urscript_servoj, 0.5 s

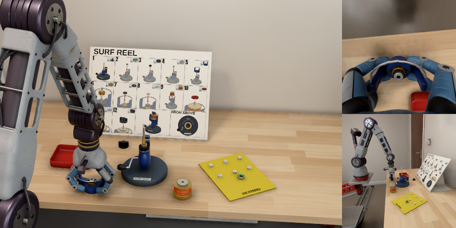R joints 17 23 135 0 22 -104, 670 -112 4, 0 0 -100, 6 100 0, 33, tips 18 -25 131, 18 24 130, -18 24 130, -18 -25 131. Torso joints 334. Camera -517 -414 952, 87 5 -50, 7 -100 1
servoj([0.2985, 0.4015, 2.3533, 0.0032, 0.3897, -1.8117])
rq_move(189)
set_thumb([0.018, -0.025, 0.131])
set_index([0.018, 0.024, 0.130])
set_middle([-0.018, 0.024, 0.130])
set_ring([-0.018, -0.025, 0.131])
set_torso([0.334])

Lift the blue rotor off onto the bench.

rq_move(181)
set_thumb([0.019, -0.028, 0.131])
set_index([0.018, 0.026, 0.130])
set_middle([-0.018, 0.026, 0.131])
set_ring([-0.018, -0.026, 0.131])
